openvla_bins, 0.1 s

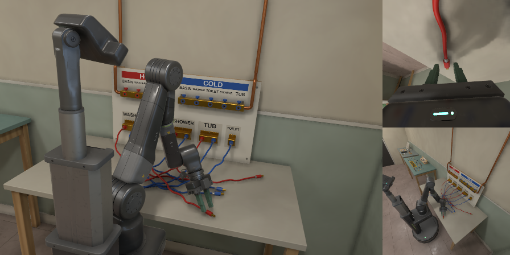R 64 322 1180, 32 95 -2, 66 -21 72, 36. Base. Camera 1531, 6 -94 -34

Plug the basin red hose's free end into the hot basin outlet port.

129 131 128 129 128 128 83 128 128 128
